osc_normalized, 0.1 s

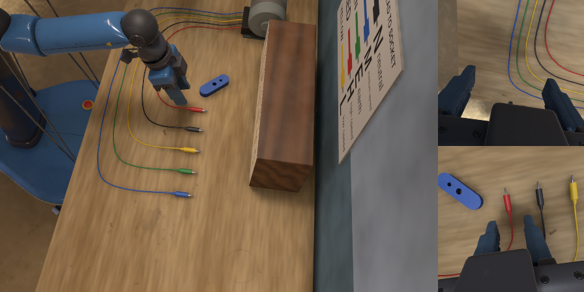R 539 -197 80, 37 0 -93, -1 -100 0, 36. L 475 156 131, 0 0 -100, 0 -100 0, 94. Camera 651 -815 966, -1 48 -88, 99 11 5

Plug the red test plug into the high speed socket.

[0.009, 0.004, -0.012, 0.000, 0.000, 0.000, 0.42, 0.000, 0.000, 0.000, 0.000, 0.000, 0.000, -1.00]
